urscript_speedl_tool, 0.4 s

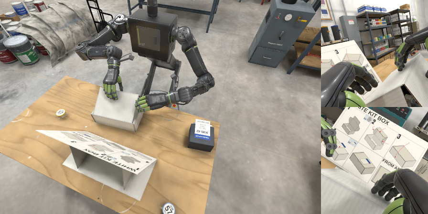R -226 620 584, 14 94 -31, -23 -27 -93, 62, tips 15 8 124, 21 83 125, 4 88 125, -12 85 121, -27 84 109. L -85 614 512, -64 73 23, 74 51 44, 57, tips 15 -10 124, 21 -82 125, 4 -83 125, -12 -84 122, -28 -86 109. Base. Camera 767, 1 78 62, 100 -1 0

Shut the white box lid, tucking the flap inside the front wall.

speedl(in_tool([-0.004, 0.011, 0.021, -0.48, 0.01, -0.09]), a=5) # right
rq_move(128) # right
set_thumb([0.001, 0.010, 0.000]) # right
set_index([0.000, -0.012, 0.000]) # right
set_middle([0.000, -0.014, -0.001]) # right
set_ring([0.000, -0.004, 0.001]) # right
set_little([0.000, -0.007, 0.000]) # right
speedl(in_tool([-0.002, 0.002, -0.008, 0.00, 0.00, 0.00]), a=5) # left
rq_move(102) # left
set_thumb([0.000, 0.000, 0.000]) # left
set_index([0.000, -0.002, 0.000]) # left
set_middle([0.000, 0.000, 0.000]) # left
set_ring([0.000, 0.000, 0.000]) # left
set_little([0.000, 0.000, 0.000]) # left
set_base([0.000, 0.000, 0.000])
